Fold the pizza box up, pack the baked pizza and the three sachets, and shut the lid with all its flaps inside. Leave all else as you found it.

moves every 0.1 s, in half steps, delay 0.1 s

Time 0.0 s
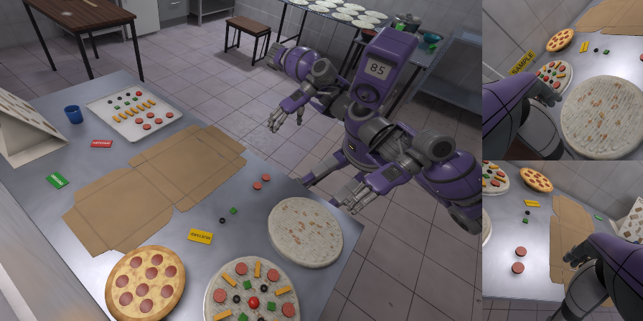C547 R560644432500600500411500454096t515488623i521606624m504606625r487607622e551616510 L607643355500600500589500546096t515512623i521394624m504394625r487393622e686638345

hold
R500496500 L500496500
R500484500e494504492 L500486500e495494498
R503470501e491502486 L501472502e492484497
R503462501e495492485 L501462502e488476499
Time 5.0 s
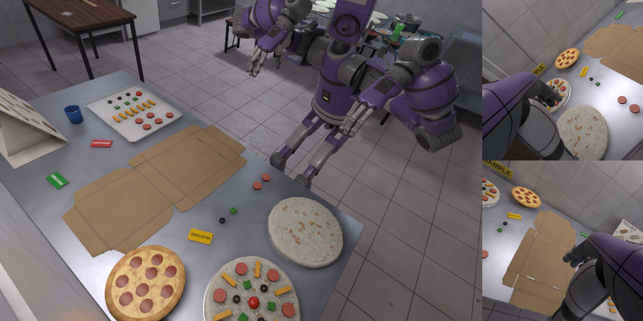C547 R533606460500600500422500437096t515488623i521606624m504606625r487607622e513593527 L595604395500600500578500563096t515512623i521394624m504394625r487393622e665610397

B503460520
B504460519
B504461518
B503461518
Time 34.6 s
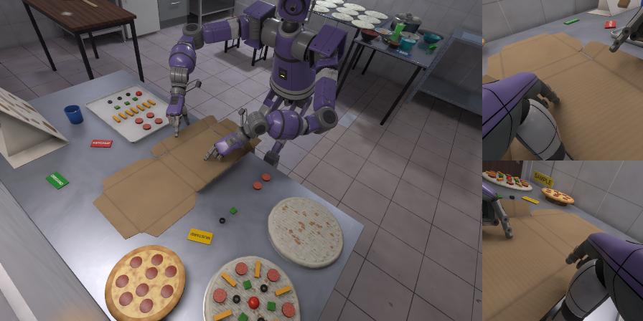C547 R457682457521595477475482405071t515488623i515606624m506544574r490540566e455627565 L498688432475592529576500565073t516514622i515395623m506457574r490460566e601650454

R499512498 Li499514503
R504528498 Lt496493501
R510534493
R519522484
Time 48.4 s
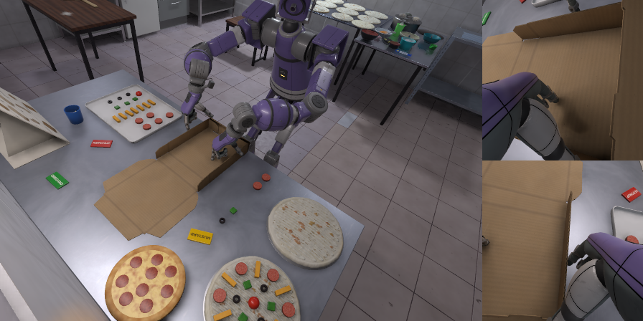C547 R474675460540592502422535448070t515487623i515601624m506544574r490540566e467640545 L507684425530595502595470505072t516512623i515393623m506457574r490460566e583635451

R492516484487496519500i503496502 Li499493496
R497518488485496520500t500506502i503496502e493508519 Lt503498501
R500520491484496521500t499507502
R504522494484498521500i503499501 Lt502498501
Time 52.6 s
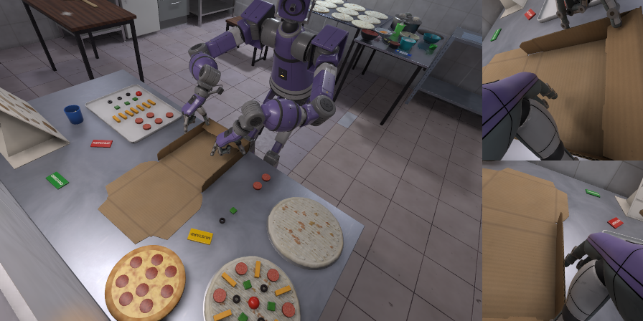C547 R472678457518597487418508444065t512491623i519598626m506544574r490540566e466643550 L509677425516599500599484503074t515512623i515389621m506457574r490460566e596634448

L511460532494462525500
Rt502501500i500499500 L509484542494460520500
L507498548495458518500
Rt502501501i499500500 L508504549494456516500
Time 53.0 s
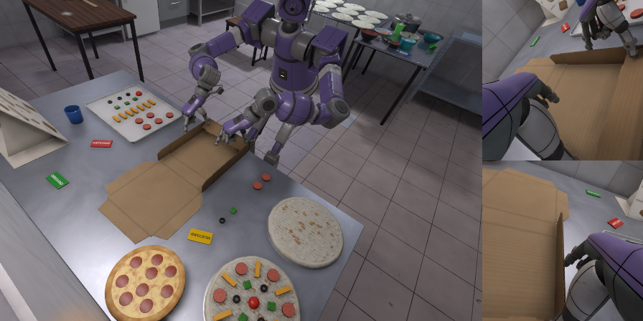C547 R472678457518597487418507443064t513491623i519598626m506544574r490540566e466643550 L510669431500600498596501527072t516512623i515394623m506457574r490460566e606636448

Rt503501501i499500500 L510504548493458514500
Ri498500500 L509504551493456514500
Ri498499500 L508504549494456516500
Ri498499500 L505502538495466513500
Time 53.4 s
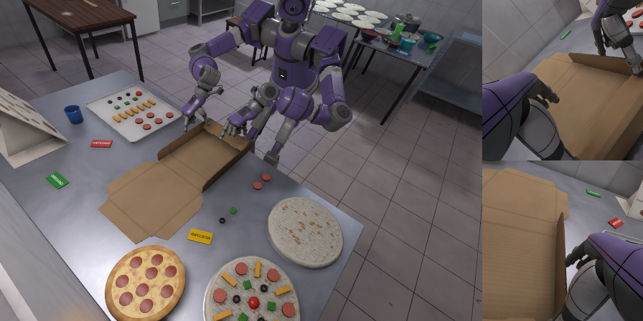C547 R472678457518598487418507443065t515491623i517598626m506544574r490540566e466643550 L512670443489599490579515559071t516512623i515394624m506457574r490460566e610644451

Rt502501500i499504499 L502502519
Ri499507498 L499502503500496500500
Rt502501500i500507498
hold
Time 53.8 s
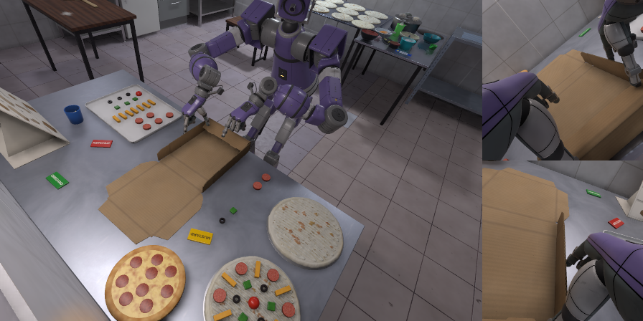C547 R472679457518598487418507443067t516491623i515602625m506544574r490540566e466643550 L513670447486598486571520568071t516512623i515394624m506457574r490460566e608646452

Rt501501500
L500500500
Rt501502501 L501500502
hold
Rt500502501 L503502501
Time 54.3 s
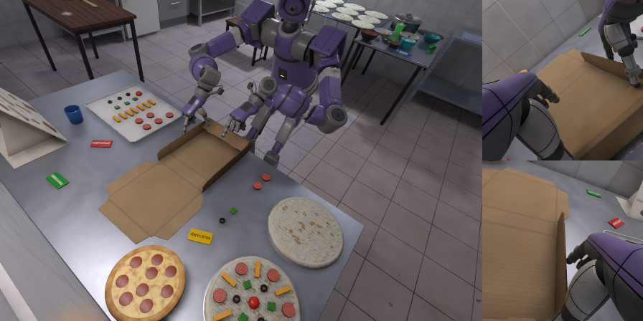C547 R472679457518598487418507443068t517491623i515605624m506544574r490540566e466643550 L513670447486598487571519568071t516512623i515394624m506457574r490460566e608646452

Rt500501500
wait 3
Rt499501500
Li501500500m500500508r500501503
Li503500501m499495527r500501519
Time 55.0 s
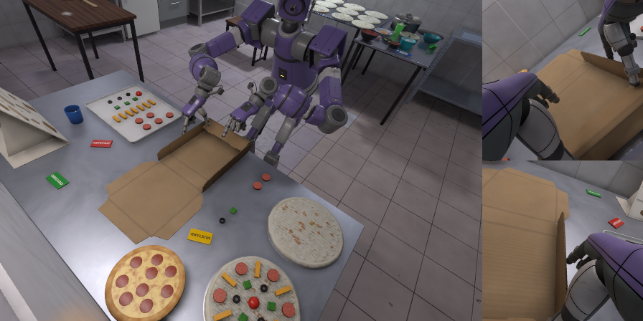C547 R472679457518598487418507443068t516492623i515605624m506544574r490540566e466643550 L513670447486598487571519568071t516512623i516394624m506457576r490460567e608646452

Li505500501m498462547r498479547
Lm498440540r497445551
Lm499446520r497440533
Lm500474503r500455508
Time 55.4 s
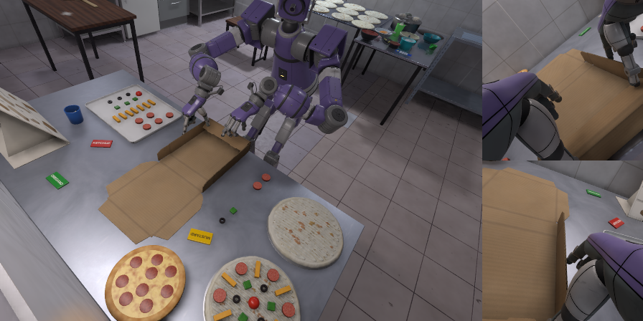C547 R472679457518598487418507443068t516492623i515605624m506544574r490540566e466643550 L513670447486598487571519568096t516512623i520395624m504403626r487414623e608646452

Rt499501500 Lm500490500r500480498
Lm500496500r500491498
Lr500496499
hold
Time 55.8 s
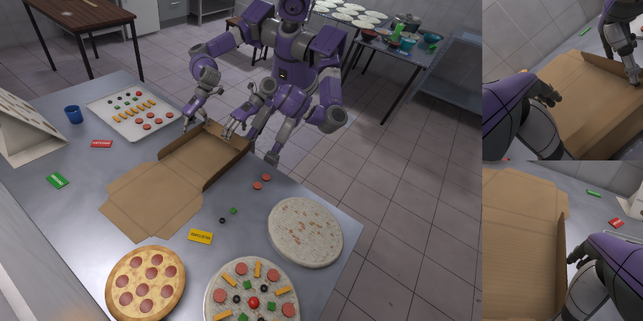C547 R472679457518598487418507443068t516491623i515605624m506544574r490540566e466643550 L513670447486598487571519568096t516512623i521394624m504394625r487393621e608646452

hold
Rt498501500
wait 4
L499514507502494499500t499491501i500508501m500504500r500504500
L499526516503488496500t499486501i500514501m500509500r500510500
L500524513496490502500t500485501i500515501m500512500r500512500
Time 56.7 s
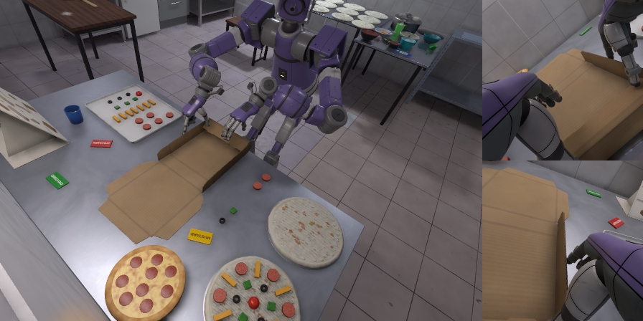C547 R473679457518598487418507443068t516491623i515605624m506544574r490540566e466643550 L513672448487598487569518570094t515507624i521400625m504396625r487396622e607648453

L503516507489496510500t500487500i500512500m500512500r500512500
L506514504485500516500t500487500i500512500m500512500r500512500e528512509
L506512504484500517500t500486500i500511500m500512500r500512500
L504508503487500511500t500494500i501505500m500512500r500512500
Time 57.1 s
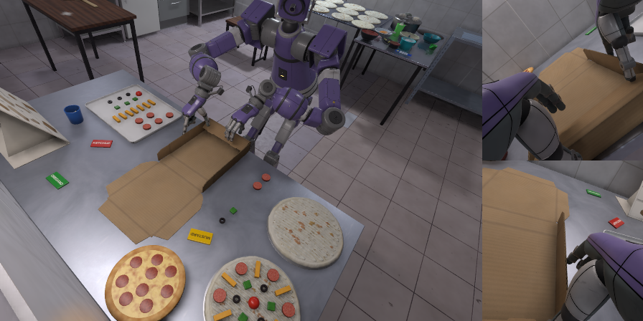C547 R473679457518597487418507443068t516492623i515605624m506544574r490540566e466643550 L513675450482596480565527571064t515492624i520415625m504410625r487410622e610650454

L500506500t500496500i501505500m500511500r500506500
Lt500498500m500505500r500505500
L500502500499500503500t500499500i500502500m500500499r500504500
Lt501490498i499506499m500502499r500506500
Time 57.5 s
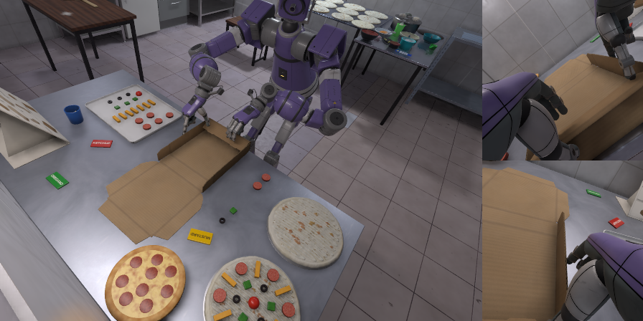C547 R473679457518598487418507443068t516491623i515605624m506544574r490540566e466643550 L513676450477594475564534569045t515484624i521423625m504423625r487421622e612652455

L502502499498500501500t501482497i499510498m500505499r500506500
L503502501498500501500t501483497
L502502504497500504500t500505501i500496501m500500501r500498500
L503500505t500511502r500496500
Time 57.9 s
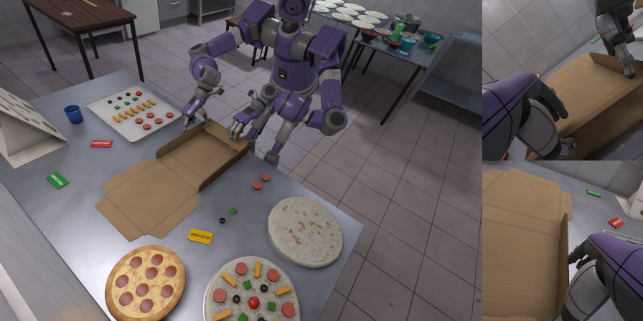C547 R472679457518598487418507444067t516492623i515606623m506544574r490540566e466643550 L514677450476593474563536569028t515473623i520432624m504427624r488428622e613652456

L504502505496500502500t500513502
L506504504496500502500t500504500m500499500
L504502505
Ri501499500 L504502503499500503500t500498500
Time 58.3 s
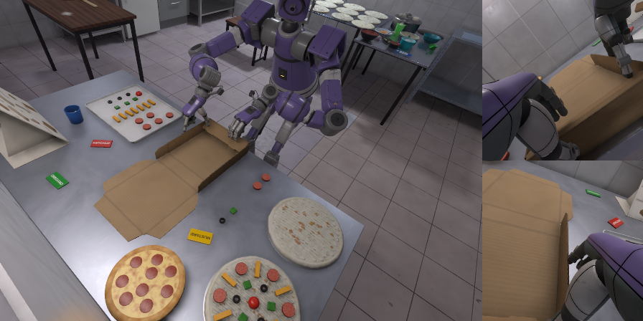C547 R472679457518598487418507444067t516492623i515606623m506544574r490540566e466643550 L515677451474592471563539568043t515484625i521425625m504425625r487424622e614653456

L501502502
Rt497500500
Ri501500500
Ri501500500 L500500500
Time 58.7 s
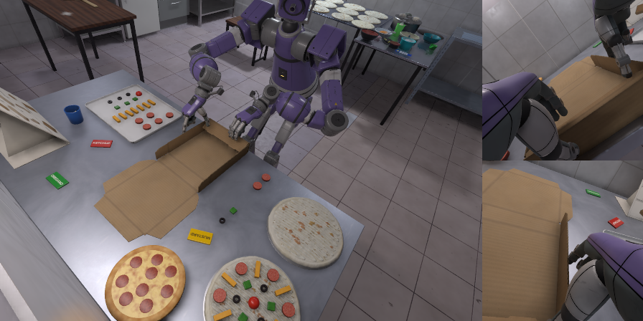C547 R472679457518598487418507444067t516492623i515605623m506544574r490540566e466643550 L515677451473592471562540567042t515482625i521425625m504425625r487424622e615654457

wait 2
Ri502498501
Ri502496502
Ri501495502
Rt497501500i500494502
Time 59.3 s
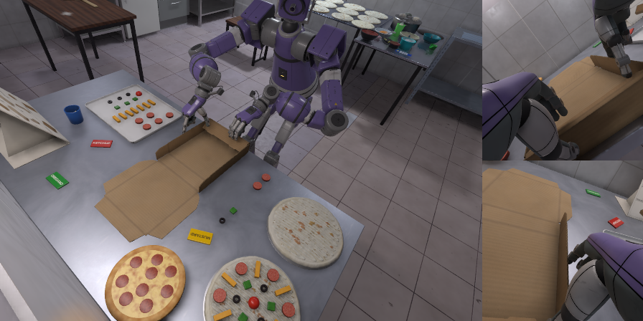C547 R472679457518598487418507444067t516492623i516604624m506544574r490540566e466643550 L515677451473592471562540567042t515482625i521425625m504425625r487424622e615654457

Ri500494501
hold
hold
Ri500497501
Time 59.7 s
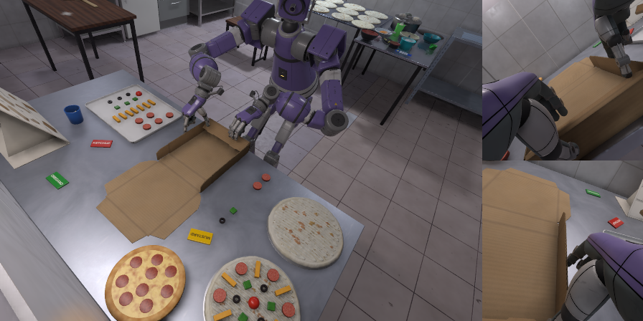C547 R472679457518598487418507444064t516492623i516599625m506544574r490540566e466643550 L515677451473592471562540567042t515482625i521425625m504425625r487424622e615654457

hold
Ri500496501
hold
Ri501496501
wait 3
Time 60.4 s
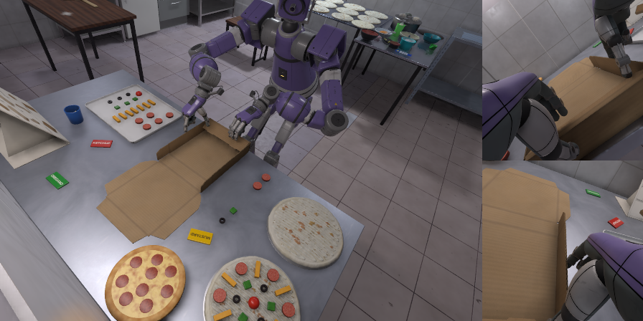C547 R472679457518598487418507444063t516492623i516596626m506544574r490540566e466643550 L515677451473592471562540567042t515482625i521425625m504425625r487424622e615654457

hold
Rt497501500
hold
Ri501499500
Ri500499500
L498508496504504494500t500494500i500505500m500505500r500505500
L496522487513508485500
L495530485520506482500t500494500i500505500m500505500r500505500
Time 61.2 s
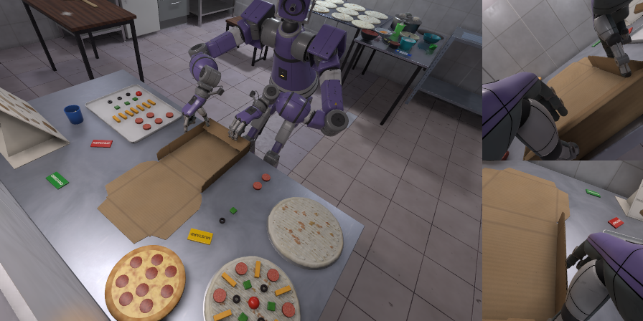C547 R472679457518598487418507444063t516492623i515596626m506544574r490540566e466643550 L515678451474593472564538567040t515481625i521426625m504426625r487425622e615653457

L496532491520502482500t500495500i500505500m500505500r500505500
R497506495496502506500t500498500 L496534495521500479500t500494499i500503500m500501500r500506500
R490508485488506517500t501496500i500504499 L498534496522500476500t500493498i500504499m500500499e473488491
R487514477483506526500t502496500i500509498 L499526498519500480500
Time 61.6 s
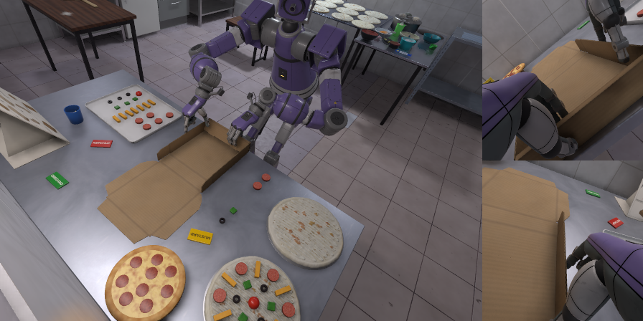C547 R472680456514598484417503444063t513491623i516595626m506544574r490540566e466644550 L514684449489599489570516570029t516475625i521430626m504431625r488433622e610650454

R489516481482504531500i500509498 L500518500514500487500i500504499m500501500
R494518487482502531500i500506499 L500512500509500491500t500493499i500505499m500502500r500501500
R500520496481502529500 Lt500492499i500505499
R504516500483502526500 Lt500491498i500506499m500502499
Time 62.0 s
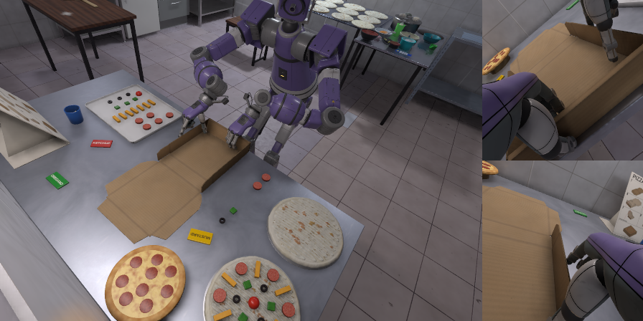C547 R469683452495596473417480448071t515488623i515605624m506544574r490540566e468648550 L515687449497600497571504571026t516473624i521432625m504431625r488435622e608649454

R506516504487502519500 Lt500490498i500507499m500502500r500501500
R505518502491502513500 L502506499t501489498m500502500
R503522501e503506501 Lt501489497i500508498m500502500r500501500
Lt501488497i500510498m500503500r500502500
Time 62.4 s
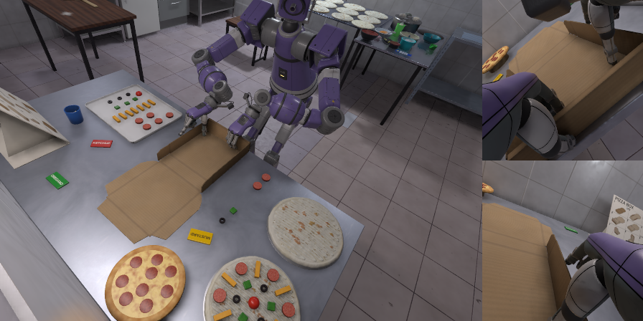C547 R469683452481591463421463452071t514488623i515604624m506544574r490540566e469651552 L515687450498600498571503571021t516470624i521433625m504434624r488436622e608649454

Lt501487496m500503499
Rt503499500 Lt501486496i500511497m500504499
Lt501484495i499512497r500501500
Rt504499500 Lt501483495m500504499r500501500
Rt504498500 L499506498495500504500t501481494i499513496
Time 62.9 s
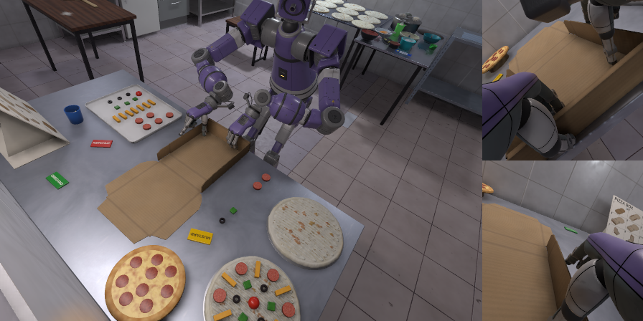C547 R470683452481591463420464451070t514489623i515604624m506544574r490540566e469650552 L515687450498600498571503571019t516470624i521434625m504436624r488438622e608649454

L502504499488500512500
L503504501482500518500t502479493i500514496m500504499r500501500
Rt504498500 L504504503480500518500t502478493i500515495m500505498
L506502504479500521500
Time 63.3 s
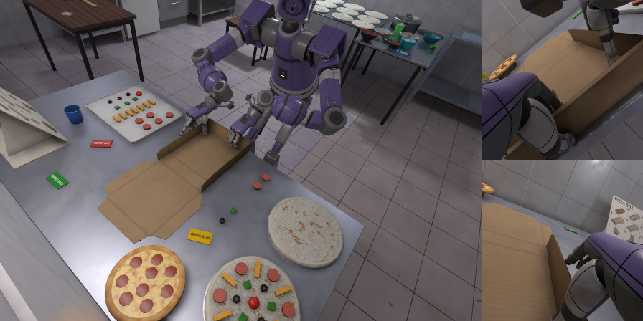C547 R469683452481591463420464451070t514488623i515604624m506544574r490540566e469650552 L515687450488599488570517570018t516469623i521434625m504436625r488438622e611651455

L506502504479500521500t502478492i499517494m500507497r500505498
L506504504481500520500
Rt505498499 L506504504483500519500t502477491i499519493r501506498
Rt505498500 L507504505482500518500i500520493m501508496e525512515
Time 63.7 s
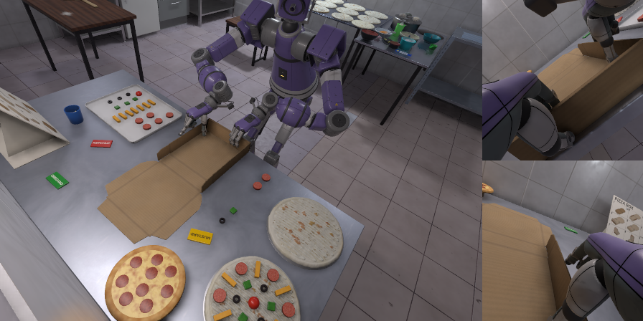C547 R469683452481591463420464451071t514488623i515604624m506544574r490540566e469650552 L516687451473593473566538565016t516466623i520434625m503435625r487438622e618656459

L507504505482500518500e522512514
L504504505487500515500t501477491i500522492m501510496r501508497
Rt505499500 L501504502493500508500
Li498524491m500511495
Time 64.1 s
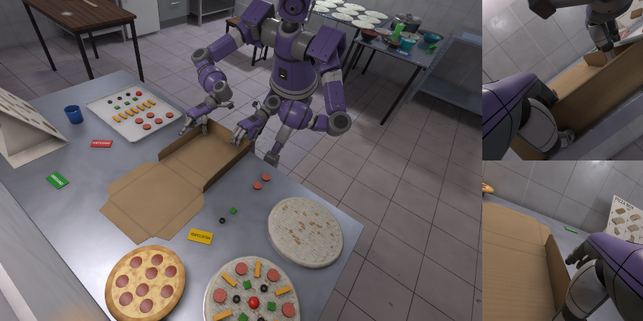C547 R469683452481591463420464451071t515487623i515604624m506544574r490540566e469650552 L517687451465587466562549562016t517465622i522433626m504435625r488437622e622657461

hold
hold
hold
Rt504499500 L496498495513494489500t501483494i501518494m501509496r500507497
L492496493526490475500t500494499i500506499m500503499r500502499
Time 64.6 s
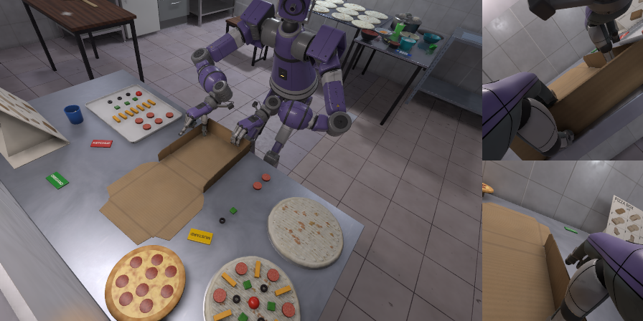C547 R469683452481591463421464451071t516488623i515604624m506544574r490540566e469650552 L517687451469590469563544564016t516465622i520433626m504435625r488437622e620657460

L492500493532492469500t500500499i500499500m500499500r500499500
L492504493532496469500t500500499i499497500m500498500r500498500
L492508493531500472500m500498500
L492506493526500476500e464478484
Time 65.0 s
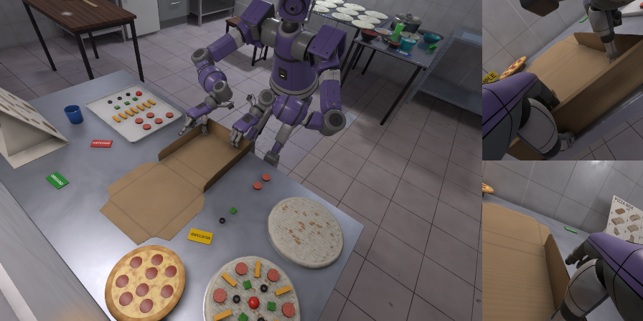C547 R469683452481591463421464451071t515488623i515604624m506544574r490540566e469650552 L516687451491599490567514573021t516468622i520431626m504433625r487435622e610653456

L496504495517500485500
Rt504499500 Lt500502501i501504499r500502499
Lt500497500i501507498m501502499
L499504498500500500500t500494499i501508498m501503499
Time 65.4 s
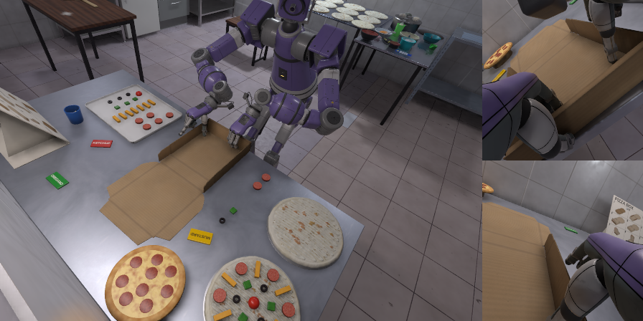C547 R469683452481591463421464451071t515487623i515604624m506544574r490540566e469650552 L516687451497600497567504574022t516470623i520431625m504433625r487436622e607651455

L500504500t501490498i500509498m500504499r500502499
L501502502t502480493i500515496m500506498r501503499
L502502504t503473489i500519494m500509497r501504499
Li500520494
Rt504500500 Lt503473489i499521493m500509497r500504499
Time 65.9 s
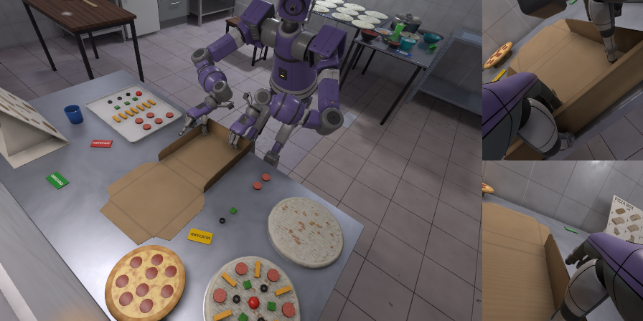C547 R469683452481591463421464451071t515487623i515604624m506544574r490540566e469650552 L516687451498600497567504574018t516467623i521432625m504434624r488437621e608651455

Rt503500500 L500502500r500504499
Lt503473488m501509497r500504499
hold
hold
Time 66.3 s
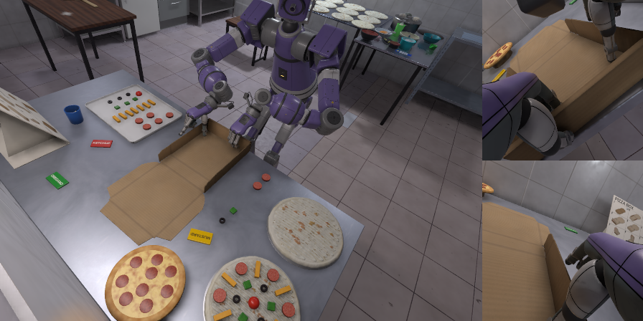C547 R469683452481591463420464451071t515487623i515604624m506544574r490540566e469650552 L516687451497600497568504574015t516465623i520434625m504436624r488438621e608651455

hold
hold
Rt503501500 L498500496
hold
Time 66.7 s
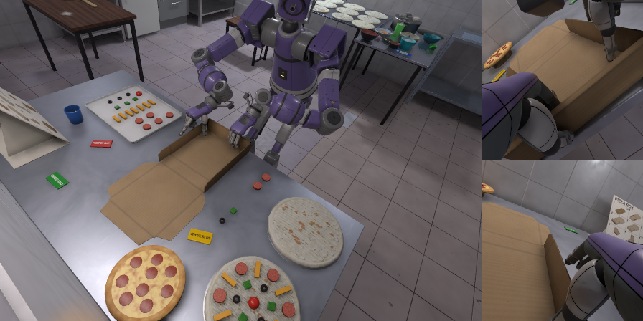C547 R469683452481591463420464451071t515487623i515604624m506544574r490540566e469650552 L516687451497600497568504574013t516465622i520436625m505437624r488439621e608651455

hold
hold
L499500498492500506500
L502500499483500515500
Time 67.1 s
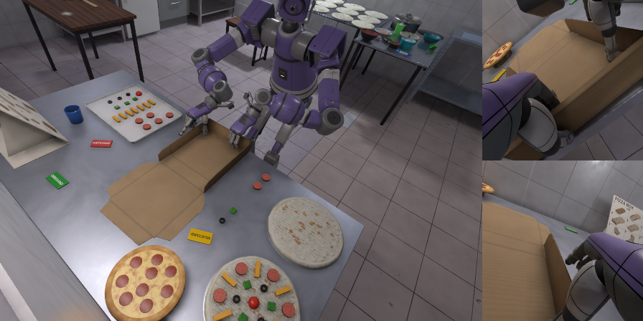C547 R470683452481591463420464451071t515488623i515604624m506544574r490540566e469650552 L516687451497600497568505574012t516465622i520436625m505438624r488440621e609652455

Rt503502500 L504498503480500518500i500517494m500506498r500503499
Rt503504501 L504498503478500519500
Rt504505501 L504498503479500521500t503475489i500519493m500508497r500504499
Rt504504501 L504500505481500520500
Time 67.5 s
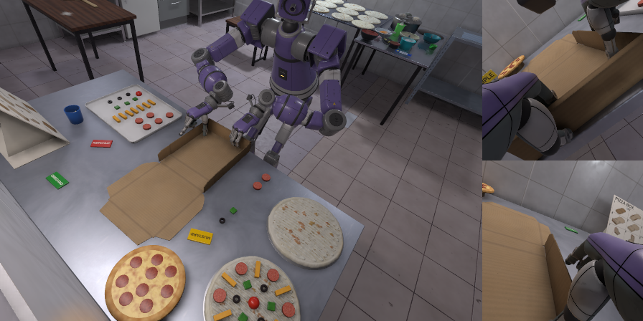C547 R470683452481591463420464451070t515488622i515604624m506544574r490540566e469650552 L517687452484597481566525571009t516462621i520437625m504438624r487439621e615655458

L504500505482500518500
Rt504502500 L504500505482500518500t504479491i499519493m500508497r501505498e519512513
L504502505484500517500i499519493m500509497r501503499
Rt503502500 L504502505483500515500
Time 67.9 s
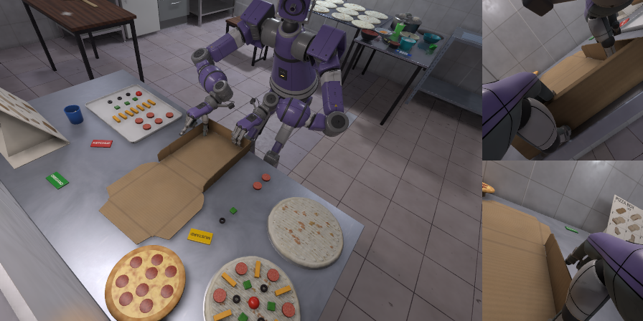C547 R470683452482591464420465451069t516490623i515604624m506544574r490540566e469650552 L517687452473591470562540567003t515458621i521439624m504440624r488441621e618657460

Rt503501500 L502500504487500511500t503477489m500506497
Rt500501500
Rt498501500
Rt496500500
